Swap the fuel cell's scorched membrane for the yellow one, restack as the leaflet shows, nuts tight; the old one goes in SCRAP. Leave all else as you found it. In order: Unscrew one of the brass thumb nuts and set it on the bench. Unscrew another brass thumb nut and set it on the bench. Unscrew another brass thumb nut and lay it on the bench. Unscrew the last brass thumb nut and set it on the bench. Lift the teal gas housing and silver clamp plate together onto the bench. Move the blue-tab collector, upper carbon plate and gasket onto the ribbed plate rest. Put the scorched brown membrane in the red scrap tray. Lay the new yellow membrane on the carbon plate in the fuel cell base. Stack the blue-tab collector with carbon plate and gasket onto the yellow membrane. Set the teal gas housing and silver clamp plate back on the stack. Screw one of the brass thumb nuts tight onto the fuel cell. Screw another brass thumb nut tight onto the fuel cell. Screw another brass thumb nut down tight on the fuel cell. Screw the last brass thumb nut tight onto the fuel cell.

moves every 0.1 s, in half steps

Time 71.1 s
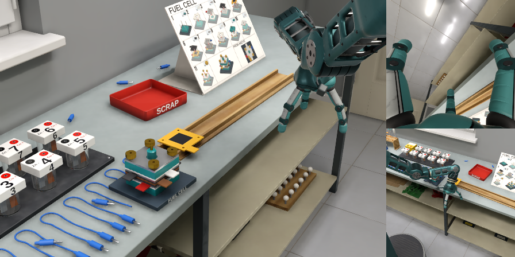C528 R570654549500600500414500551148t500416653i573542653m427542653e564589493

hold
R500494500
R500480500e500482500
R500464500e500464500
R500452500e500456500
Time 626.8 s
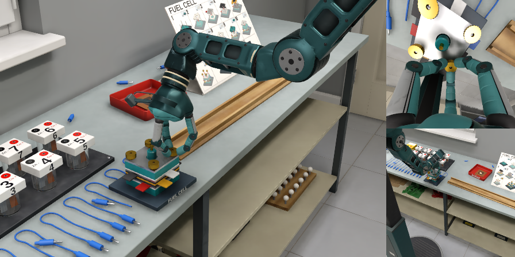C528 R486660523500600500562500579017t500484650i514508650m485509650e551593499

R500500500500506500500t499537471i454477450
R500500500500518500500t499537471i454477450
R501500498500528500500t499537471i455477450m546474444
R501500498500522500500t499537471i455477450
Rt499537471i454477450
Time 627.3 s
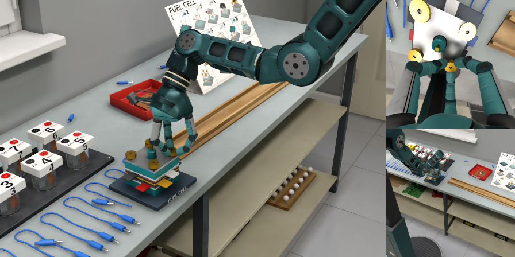C528 R486660523500600500572500570017t500484650i514508650m485509650e553594498

Rt499537471i454477450
Rt499537471i454477450
R501500498500504500500t499537472i454477451
R501500498500518500500t499537472i454477451
R500500500498528499500t499537472i454477451
R501500498498522499500t499537472i454477451
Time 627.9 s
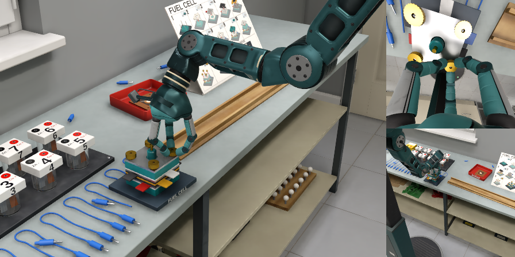C528 R486660523500600500579500561017t500484650i514508650m485509650e554595497

Rt499537472i454477451
Rt499537472i454477451
Rt499537472i454477451
Rt499529481i461480466m540477461
Rt500511495i484492492m517490491
R501500498500502500500t500499500i500500501m500500501
R501502498t500499500i501500500m499500500
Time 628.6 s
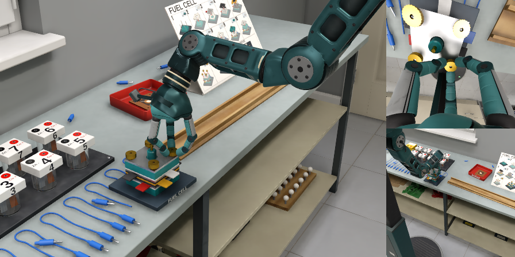C528 R486659523500600500580500560021t500482651i516509652m484509652e554596496

R500500500t500499499i500500499m499501499
R500490500500496500500t500499499i500500499m499501499
R500478500500486500500t500494500i505503499m495503500
R500476500500466500500t500491501i507504500m493504501
R499484502500444500500t500492502i507504501
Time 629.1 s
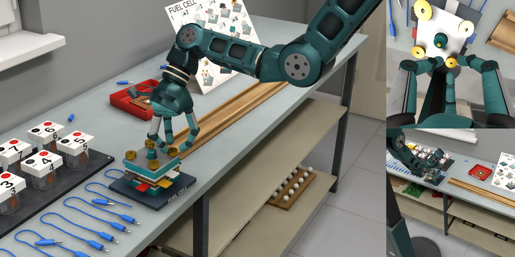C528 R486656523500600500568500574034t500474651i522513651m478513651e553595498

R499492502500420500500m496502501
R499498502500400500500
R497500501500394500500
R498500499500394500500
R498498499500394500500
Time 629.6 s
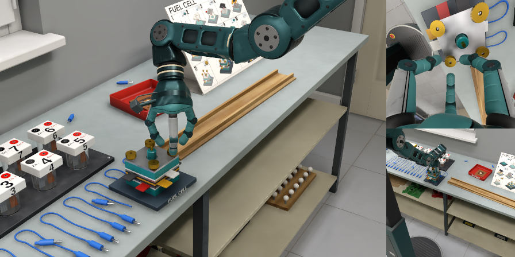C528 R486656523499600500480499598040t500472652i524514652m476514652e539583505

R498498499501392498500
R498498499501392498500
R499498497498394499500
R499500497498394499500
R501500498500392500500
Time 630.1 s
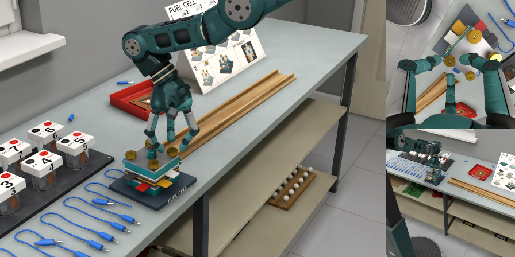C528 R486655523500600500410500544040t500472652i524514652m476514652e524568505

R501500498500392500500
R501500498501394498500
R501500498503392499500
R503500499502392501500
R502500501500392500500
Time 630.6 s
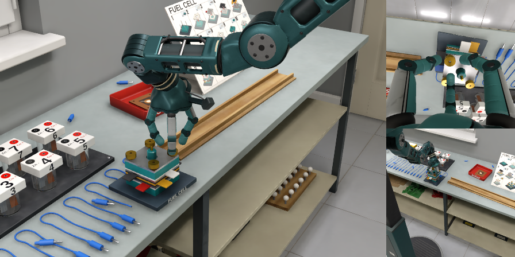C528 R486655523499600500422499437040t500472652i524514652m476514652e532583493

R500500500500392500500
R503502499500394500500
R503502499500392500500
R501500498500392500500
R503500499502392501500
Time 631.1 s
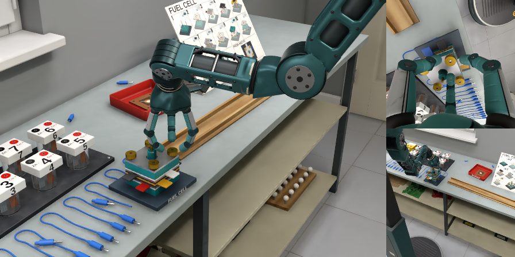C528 R486655523500600499513499401040t500472652i524514652m476514652e549595486

R502500501502392501500
R502500501500396500500
R499500502500412500500
R499500502501432503500
R501500503501462503500
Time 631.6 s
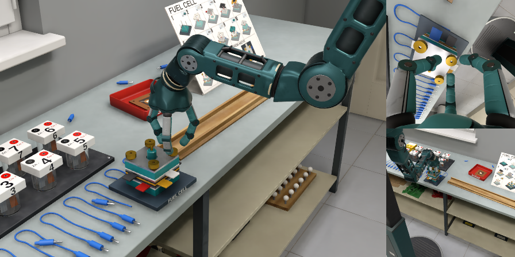C528 R486655523500600500581500441040t500472652i524514652m476514652e560600486

R502502501500486500500
hold
hold
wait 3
R502502501
hold
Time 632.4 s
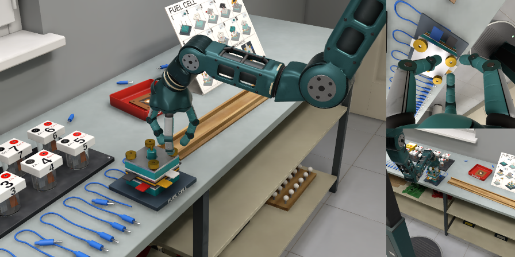C528 R486655523500600500582500443040t500472652i524514652m476514652e561600486

hold
hold
R500516500t500504500i496497500m504498500
R500530500t500510500i491495500m509495500
R500522500t500511500i490494500m510494500
R500506500500506500500t500501500i497498499m502499499
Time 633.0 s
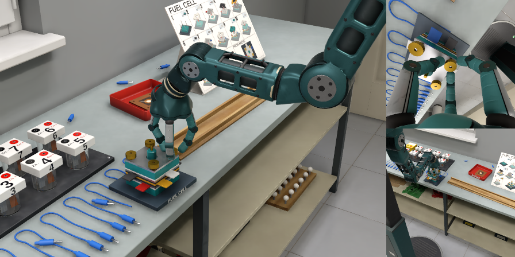C528 R486660523500600500582500443024t500480652i518510653m482510652e561600486

R500500500500526500500t500506497i490494495m509495495
R500500500500552500500t500513494i484490491m517490491
R500500500500576500500t500517492i480488488m521488488
R498498499500594500500t500515493
R498498499500602500500m519489489
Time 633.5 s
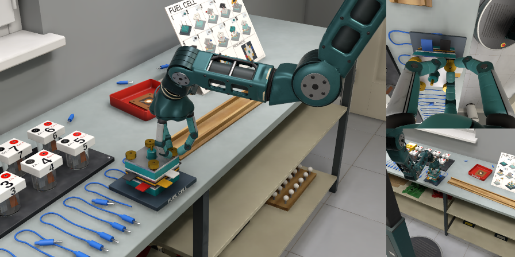C528 R486660523500600499540499408019t500482651i514508651m484509651e556598485

R497498501500604500500
R499500502500606500500
R497500501500606500500
R499500502500606500500
R497500505500606500500i484491491
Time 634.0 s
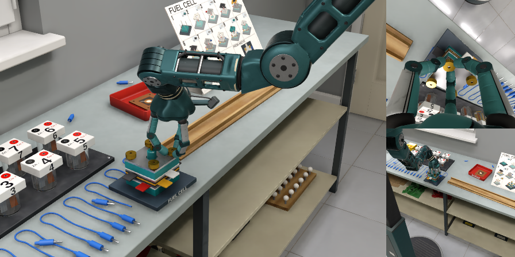C528 R487660522498600500447499415019t500481652i513507650m484509652e540590489

R497500505498606499500
R500500504497606501500t500516492i485491491m520488487
R501500503498606503500i483490489m518489488
R503500499496606502500i481489488m516490490
R503498499496604502500
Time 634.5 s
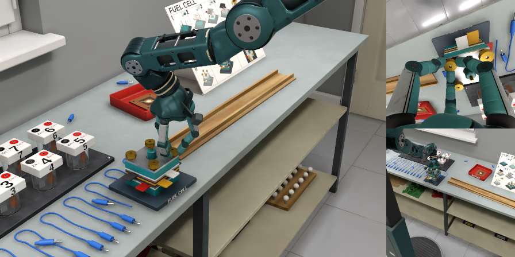C528 R486660523497600502400497498019t500481651i516509652m486508650e525574499

R503498499496606502500
R501500498496606502500
R500500500496602502500
R500500500496586502500
R502500501497566501500
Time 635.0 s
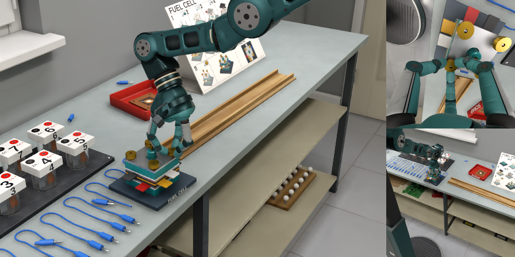C528 R486660523497600502438497578018t500483651i515509651m484509651e529574506

R501500503498540499500t500513494i482489489m520488488
hold
hold
Ri480488488
Rt500518490i475485483m525486483
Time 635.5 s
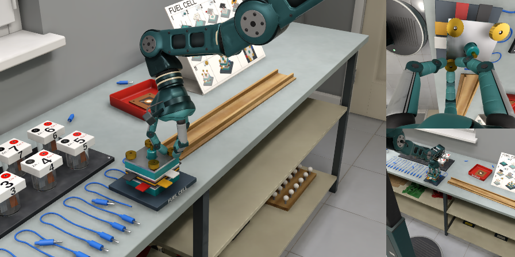C528 R486660523498600501452498588019t500483651i516509652m484509651e532577507

R499502502500502500500t500531479i461477464m539478465
R499504502500506500500t500539468i454473446m546474448
R499504502500516500500m546474448
R499502502500526500500
R498502503500534500500t500536470i453473447
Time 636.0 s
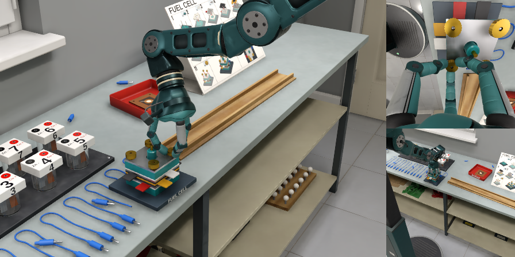C528 R487660523498600501459498591017t500486649i516509651m485509650e533578507

R497502505500536500500t500536471
R497500505498536499500
R499500506498536499500t500535473i453473446m546474448
R500502504499524502500m547474447
Rt500536472m546475448
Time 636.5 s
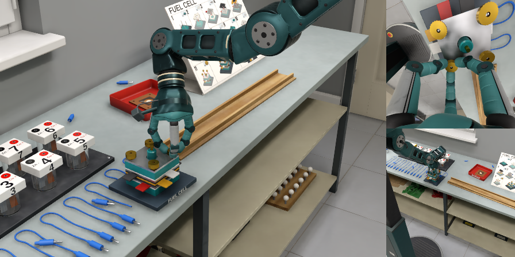C528 R486660523499600501488499599017t500485649i515509651m485509650e538582506

R501500503500504500500m546475448
Ri453474446m546475448
Ri453474446m546475448
R500502504500504500500i453474446m546475448
R500502504500518500500i453474446m546475448
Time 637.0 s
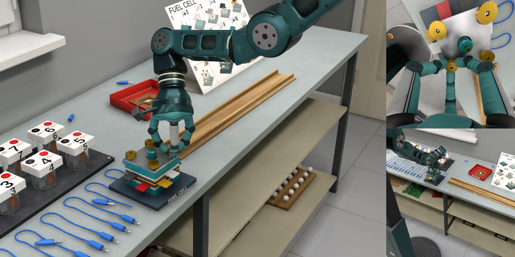C528 R486660523499600501489499599017t500485649i515509651m485509650e538582506

R500500504500528500500i453474446m546475448
R500500504500522500500i453474446m546476448
Ri453474446m546476448
Ri453474445m546476447
Ri453474445m546476447
R500502504500506500500i453474445m547476447
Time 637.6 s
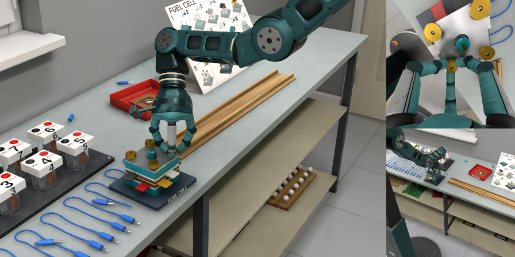C528 R486660523499600501501499600017t500485649i516509651m485509650e540584505

R498502503500520500500i453474446m547476448
R498500503500530500500t500535473i453474447m547476448
R499500506500524500500i452474447m547476448
Rt501532475i451474446m547477447
Ri451474445m547477447
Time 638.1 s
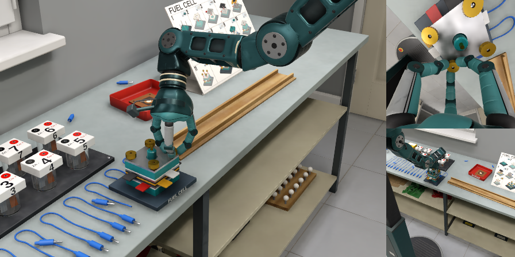C528 R486660522499600500514500599016t500488648i517510651m485508650e542586504

Rt501532476i451474446m547477447
Rt500525483i458478463m540479464
Rt500509495i482491491m517492491
Rt500499500i500500501m500500501
Rt500499500i501500500m499500500
R497500508500502500500t500500499i501500499m499501499
R497490505500496500500t500500499i501500499m498501499
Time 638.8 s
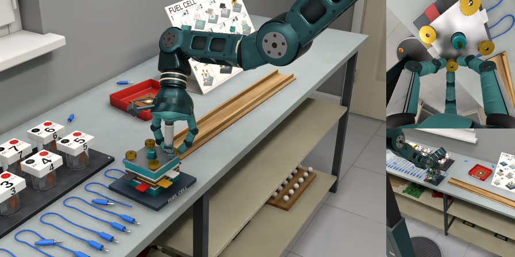C528 R487660523499600500515500599022t500483650i519511652m484509651e543586504

R498478503500490500500t500496500i504502500m495503500
R497476501500482500500t500492501i506503500m493504501
R498482499498480499500t500490502i505503501m494504502
R497474501t500493502
R491464506501508498500m497501501
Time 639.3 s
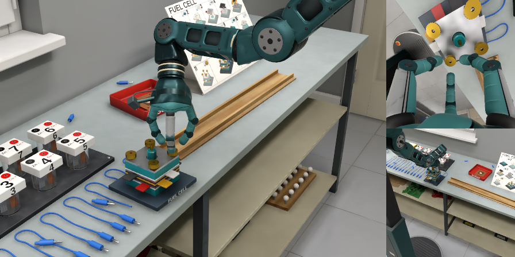C528 R486655523500600500503500600037t500474651i524514652m477513652e541585505

R472472523501540498500
R451488538500568500500
R443500542500578500500t500499500
R448510538500572500500
R466522524501546503500
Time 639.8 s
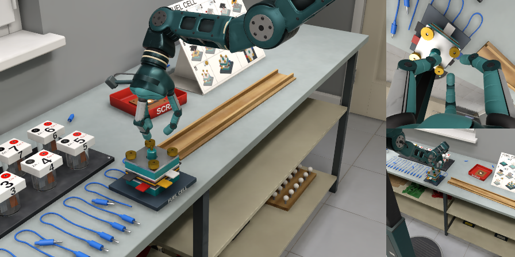C528 R474651532501600500555500583041t500471652i525514653m475514652e536579510

R488532509501518503500
R499524502
hold
hold
R497518501t500502500i497499500m502499500
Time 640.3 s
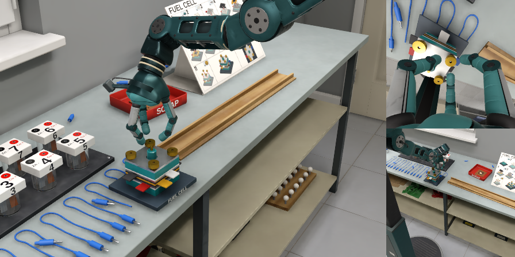C528 R473655533500600500562500579041t500471652i525514653m475514652e535577511

R497534501t500507500i493496500m507496500
R498524499t500511500i489494500m510494500
Ri493496500m507496500
Rt500511495i484491492m515491492
R502500501502502501500t500525484i467481474m533481474
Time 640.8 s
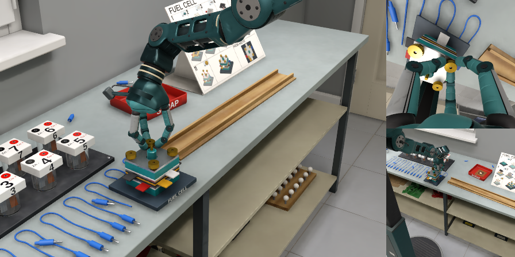C528 R472660533500600500562500579021t500482652i516509653m483510653e531571514

R500500500500508500500t500537471i455474452m545474452
R500498500500514500500t500537471i456474451m545474452
R500496500500520500500m545474451
R502496501500524500500t500536471i455474448m546473447
R503496499499518502500
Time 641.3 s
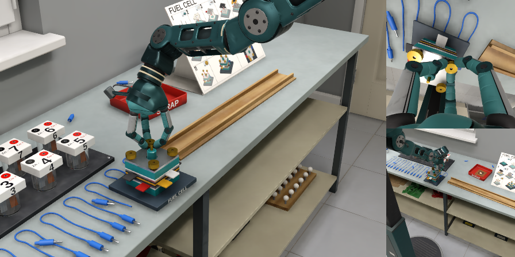C528 R472661533500600500571500571017t500485649i515508651m484509651e535577510

hold
hold
R503496499500514500500
R503494499500526500500
R503494499500520500500
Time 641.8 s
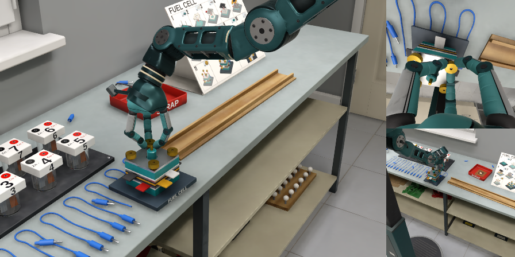C528 R472660533500600500580500559017t500485649i515508651m484509651e538581508

hold
R500496500499502502500
hold
hold
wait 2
R500492500
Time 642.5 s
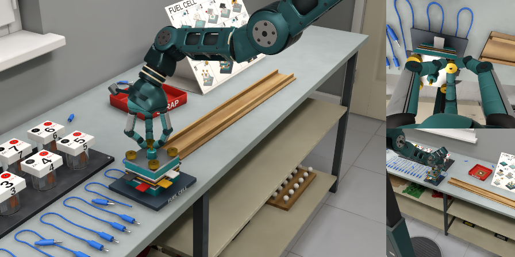C528 R472661533500600500582500557017t500484649i515508651m485509651e539582508

hold
R500492500
hold
hold
R500492500500516500500
R500492500500528500500
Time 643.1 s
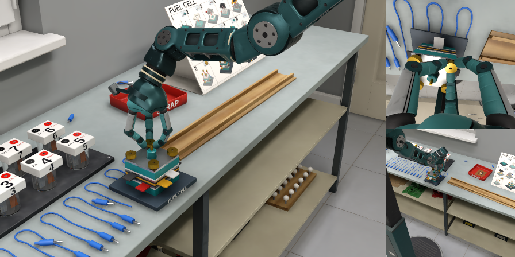C528 R472660533501600500585500553017t500484649i514508651m485509651e539583507

R500492500501520503500
Rt500536472i454475447m546474448
hold
hold
R500492500500502500500t500520488i471484478m529484479
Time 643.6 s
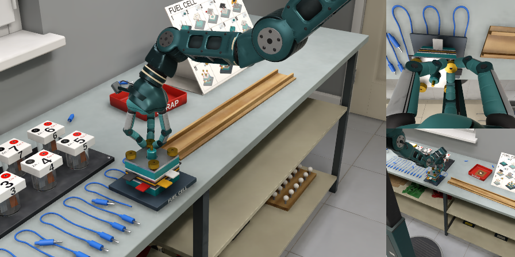C528 R472660533500600500589500546017t500484649i514508651m485509651e541585505

Rt500499500i499500500m501500500
Ri501500500m499500500
Rt500499500i501501500
R503488499500496500500t500499500i501501500m500500499
R503480499498490499500t500498500i502501500m500500499
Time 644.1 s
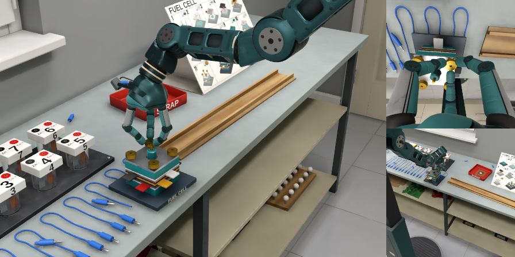C528 R472657533499600500588500548022t500482650i517510652m482510651e541585505

R501480498498484499500t500492501i507504500m494503500
R501482498500480500500t500492502
R502466501501486498500t500493502i506503501m494503501
R503446499
R514432485500500500500t500498501
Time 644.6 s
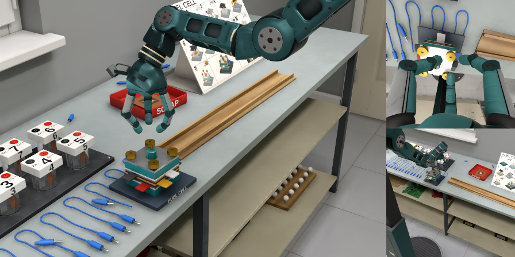C528 R473647533500600500582500557039t500473652i524514652m476514652e541585506

R529428469i501501500
R545438450t500499500
R557450434498498499500t500499500
R564456427
R564456427499498497500
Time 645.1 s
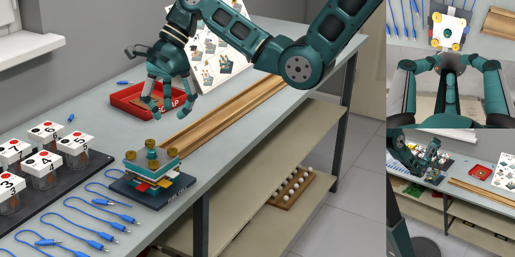C528 R487631517499600500581501558041t500471652i525514652m476514652e553595496

R563456429499498497500
R562458430
R552466443
R538476458498498499500
R519488477
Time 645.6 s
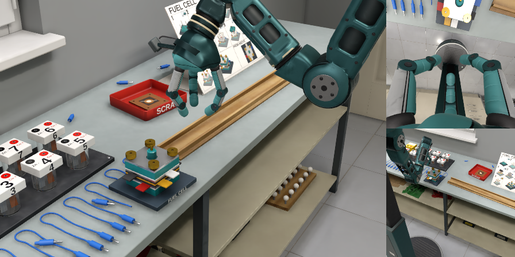C528 R500622503499600501581500559041t500471652i525514652m476514652e563601487

hold
R500500500
hold
hold
hold
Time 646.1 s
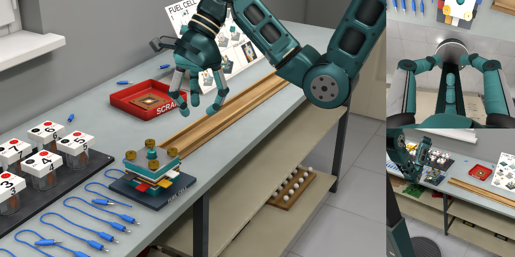C528 R500622502500600500580500559041t500471652i525514652m476514652e563601487

hold
hold
hold
hold
hold
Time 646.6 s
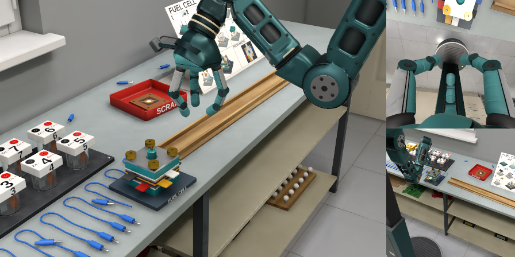C528 R500622502500600500580500559041t500471652i525514652m476514652e563601487

hold
hold
hold
hold
hold
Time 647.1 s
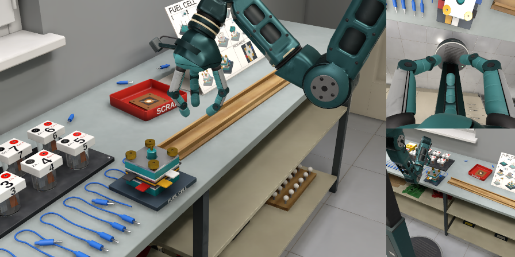C528 R500622502500600500580500559041t500471652i525514652m476514652e563601487

done
